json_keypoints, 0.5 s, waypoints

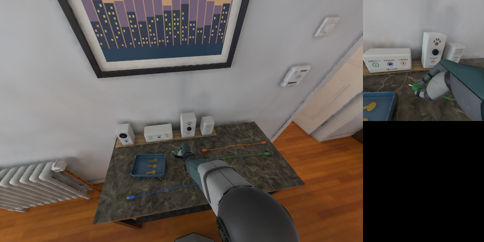R 41 636 100, -45 36 -82, 63 78 0, 4, tips 16 32 124, 17 58 126, 6 45 63. Base. Head 75 45. Camera -38 251 769, 18 68 -71, 97 -26 0
{"arm": {"points": [94.4, 592.4, 198.3, 33.2, 626.5, 100.2, 48.2, 645.1, 100.2], "thumb": [15.8, 32.4, 124.3], "index": [16.7, 57.6, 125.5], "middle": [6.4, 44.9, 62.7]}, "base": [0.0, 0.0, 0.000], "head": [1.308, 0.787]}

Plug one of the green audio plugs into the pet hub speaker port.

{"arm": {"points": [94.3, 592.6, 198.2, 34.4, 628.1, 100.0, 46.9, 643.7, 100.1], "thumb": [17.8, 42.4, 122.3], "index": [16.7, 49.6, 123.5]}, "base": [-132.7, 13.6, -0.208]}
